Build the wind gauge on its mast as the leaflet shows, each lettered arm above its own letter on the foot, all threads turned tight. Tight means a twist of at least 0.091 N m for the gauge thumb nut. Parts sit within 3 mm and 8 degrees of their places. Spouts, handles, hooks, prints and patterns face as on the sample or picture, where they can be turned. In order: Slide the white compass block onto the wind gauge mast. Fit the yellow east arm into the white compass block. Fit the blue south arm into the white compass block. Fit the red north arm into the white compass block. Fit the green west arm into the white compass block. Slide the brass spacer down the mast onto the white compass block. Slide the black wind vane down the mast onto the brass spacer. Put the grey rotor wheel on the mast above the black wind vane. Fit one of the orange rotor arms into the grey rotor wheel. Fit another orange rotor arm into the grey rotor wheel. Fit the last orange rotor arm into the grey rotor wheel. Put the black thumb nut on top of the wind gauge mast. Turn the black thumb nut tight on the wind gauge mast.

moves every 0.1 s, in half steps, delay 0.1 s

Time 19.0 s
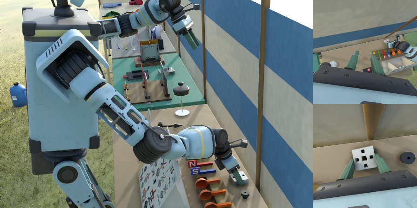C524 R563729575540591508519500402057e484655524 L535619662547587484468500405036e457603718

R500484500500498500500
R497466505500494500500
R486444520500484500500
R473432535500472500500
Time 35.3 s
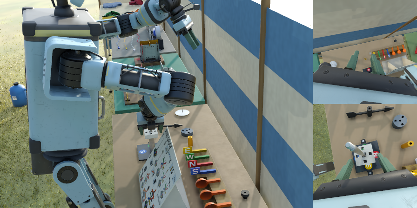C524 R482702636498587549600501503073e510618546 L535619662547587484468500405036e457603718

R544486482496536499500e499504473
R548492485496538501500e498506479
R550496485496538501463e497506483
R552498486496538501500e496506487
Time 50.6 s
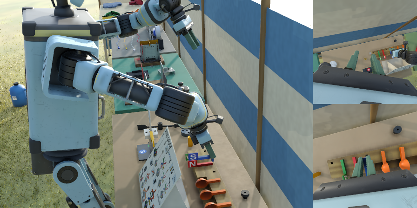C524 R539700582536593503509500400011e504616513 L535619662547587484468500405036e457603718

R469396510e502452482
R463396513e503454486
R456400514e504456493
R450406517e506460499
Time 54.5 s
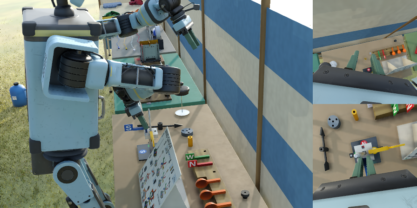C524 R475700640535593502509499400011e499624581 L535619662547587484468500405036e457603718

R500512502
R500512502
R500514500
R500514500500498500500
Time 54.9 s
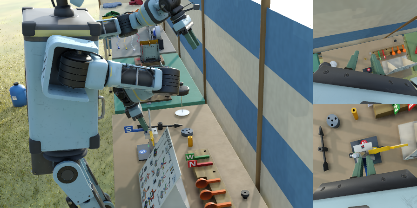C524 R475702640536593503509499400011e499626581 L535619661547587484468500405036e457603718

R500516500
R500516500
R500516500
R500516500
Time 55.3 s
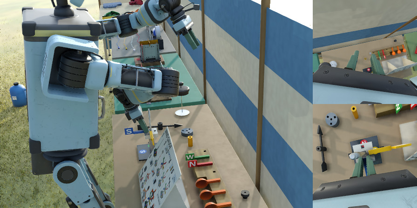C524 R475704640536593503509499400011e498627581 L535619661547587484468500405036e457603718

R500520500
R500500500
hold
R500500500500500502500
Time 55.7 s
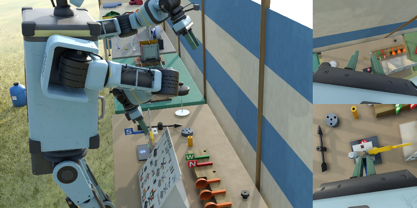C524 R475704640536593503510499400011e498627581 L535619662547587484468500405036e457603718

R500500500
hold
hold
R500500500500500500517
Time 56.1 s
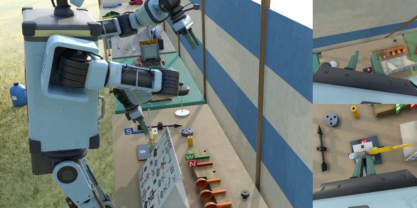C524 R475704640536593503509499400011e498627581 L535619661547587484468500405036e457603718

hold
hold
hold
R498496500
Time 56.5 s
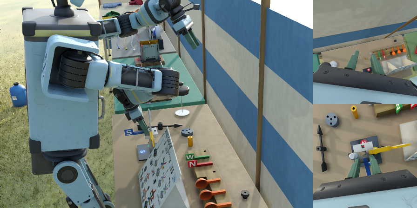C524 R475704640536593503509499400028e498627581 L535619662547587484468500405036e457603718

R494484499
R488464498
R483438495
R480416490500500502508
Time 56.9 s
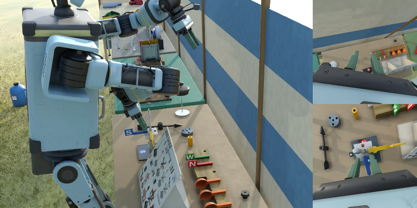C524 R473696639536593503510500400028e500624581 L535619662547587484468500405036e457603718

R489402482e520448494
R505400473
R531410459
R555432448
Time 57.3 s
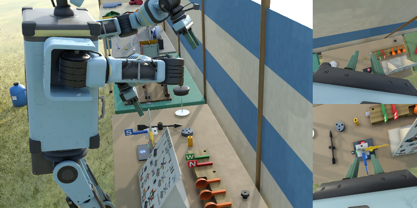C524 R474675634535594503510500400036e505612576 L535619662547587484468500405036e457603718

R579460440
R592486439500498500500
R595506441
R595522443e513486405
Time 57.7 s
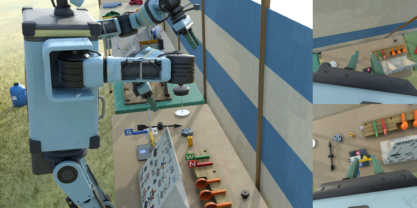C524 R492670621535594504511500401036e512606554 L535619661547587484468500405036e457603718

R592534447
R591542451
R587550452
R585556452498498498500
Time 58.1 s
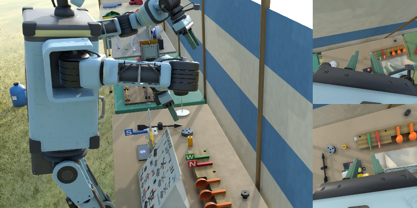C524 R512679610535594504511500401036e512607536 L535619662547587484468500405036e457603718

R582560455
R580564457
R577570460e489520473
R573574463e491522484
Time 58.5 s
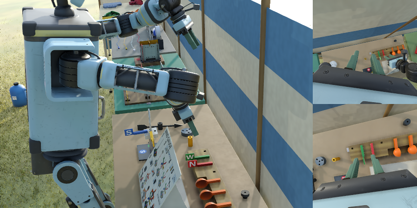C524 R529693600536593504511500401036e510611528 L535619662547587484468500405036e457603718

R563578468500498500500e491530494
R548578473e494536501
R527558487e495528505
R509538496
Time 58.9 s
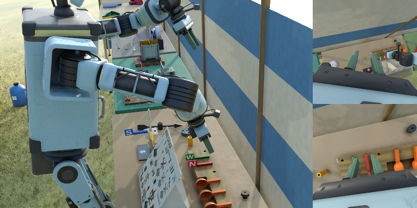C524 R540709594535593504512500401036e508618528 L535619661547587484468500405036e457603718

R502516500
hold
hold
hold
hold
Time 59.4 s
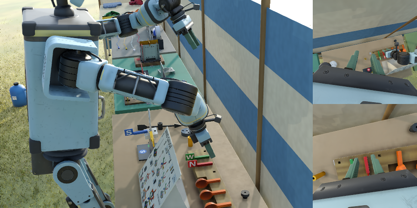C524 R541711594536593504512500401036e508619528 L535619662547587484468500405036e457603718

R500510502500502500500
R498522502500504500490
R496536501500506500500
R498544502
R498540502
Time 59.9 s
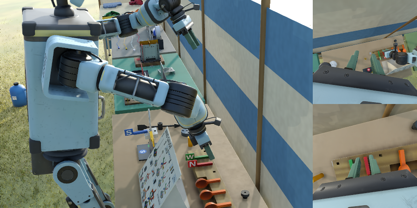C524 R540717595536593503509500400026e507624531 L535619662547587484468500405036e457603718

R500528502502500500500
R500514500
hold
hold
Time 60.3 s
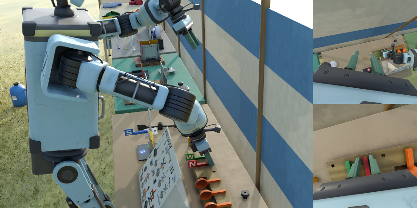C524 R540722595536593504509500400026e506627532 L535619662547587484468500405036e457603718

R500500500500500500474
hold
hold
hold
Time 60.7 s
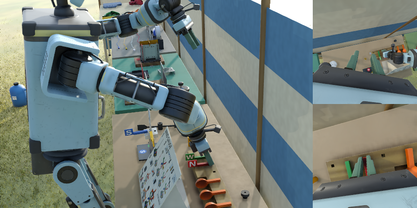C524 R540722595536593503509500400011e506627532 L535619662547587484468500405036e457603718

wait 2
R500486500
R500470502500496500500
R498458508500486500500e510466492
R495458513500474500500
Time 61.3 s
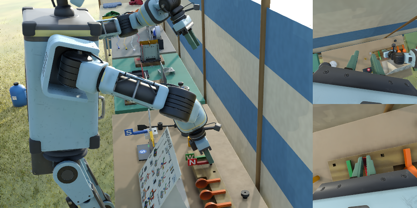C524 R540718595536593504511500401011e507623530 L535619661547587484468500405036e457603718

R496466520500466500500
R493478523500462502500
R491482525500462500500
R491482527500462500500
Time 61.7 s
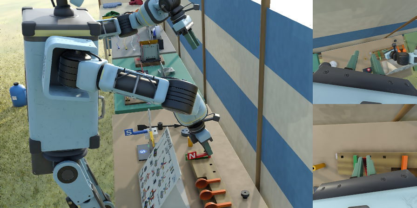C524 R539711600533593513536500407011e509617529 L535619662547587484468500405036e457603718

R490484529500462500500
R490486529500462500500
R488488528500462500500e507480514
R488486530500462502500
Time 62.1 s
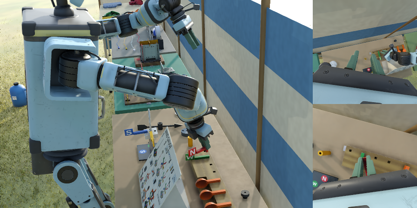C524 R537708606528593522561500421011e510614531 L535619662547587484468500405036e457603718

R486486530500462502500
R486488528500462500500
R486490528500462500500
R484488527500462500500
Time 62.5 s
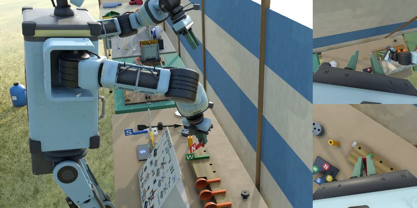C524 R534705612521593529581500442011e511610534 L535619662547587484468500405036e457603718

R482490527500462500500
R482490527500462500500
R482490527500462500500
R482490527500462500500
